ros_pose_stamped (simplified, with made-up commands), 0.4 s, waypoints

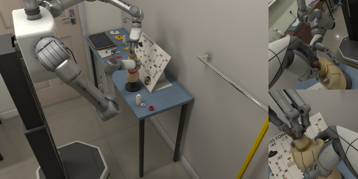R 591 111 1028, 44 75 -50, 86 -50 0, 73, tips 11 4 134, 25 93 136, 7 94 135, -11 93 131. L 601 116 1113, -1 0 -100, 56 83 -1, 18, tips 16 -33 134, 28 -67 135, 7 -67 134, -11 -46 60. Base. Camera 45 -1137 1916, 31 70 -64, 91 -42 -1
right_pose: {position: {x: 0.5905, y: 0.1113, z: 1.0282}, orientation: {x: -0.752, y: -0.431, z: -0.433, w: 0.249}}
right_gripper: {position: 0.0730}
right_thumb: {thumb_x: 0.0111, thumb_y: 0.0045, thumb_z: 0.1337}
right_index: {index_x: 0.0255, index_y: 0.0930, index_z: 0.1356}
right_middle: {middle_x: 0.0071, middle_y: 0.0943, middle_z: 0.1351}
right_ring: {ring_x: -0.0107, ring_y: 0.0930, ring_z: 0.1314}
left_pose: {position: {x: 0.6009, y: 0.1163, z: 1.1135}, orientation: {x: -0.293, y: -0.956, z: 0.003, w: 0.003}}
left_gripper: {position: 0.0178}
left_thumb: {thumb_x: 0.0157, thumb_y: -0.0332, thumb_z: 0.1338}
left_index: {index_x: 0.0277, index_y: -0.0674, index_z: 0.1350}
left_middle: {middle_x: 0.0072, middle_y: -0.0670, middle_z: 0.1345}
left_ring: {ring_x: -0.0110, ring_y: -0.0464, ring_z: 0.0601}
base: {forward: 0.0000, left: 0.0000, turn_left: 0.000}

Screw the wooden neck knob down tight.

right_pose: {position: {x: 0.5901, y: 0.1106, z: 1.0283}, orientation: {x: -0.754, y: -0.428, z: -0.434, w: 0.247}}
right_gripper: {position: 0.0581}
right_thumb: {thumb_x: 0.0121, thumb_y: 0.0366, thumb_z: 0.1307}
right_index: {index_x: 0.0239, index_y: 0.0760, index_z: 0.1344}
right_middle: {middle_x: 0.0070, middle_y: 0.0838, middle_z: 0.1338}
right_ring: {ring_x: -0.0103, ring_y: 0.0884, ring_z: 0.1315}
left_pose: {position: {x: 0.6007, y: 0.1170, z: 1.1084}, orientation: {x: -0.292, y: -0.956, z: 0.002, w: 0.003}}
left_gripper: {position: 0.0030}
left_thumb: {thumb_x: 0.0097, thumb_y: -0.0681, thumb_z: 0.1188}
left_index: {index_x: 0.0223, index_y: -0.0452, index_z: 0.1259}
left_middle: {middle_x: 0.0064, middle_y: -0.0540, middle_z: 0.1284}
left_ring: {ring_x: -0.0110, ring_y: -0.0460, ring_z: 0.0602}
base: {forward: 0.0000, left: 0.0001, turn_left: 0.000}
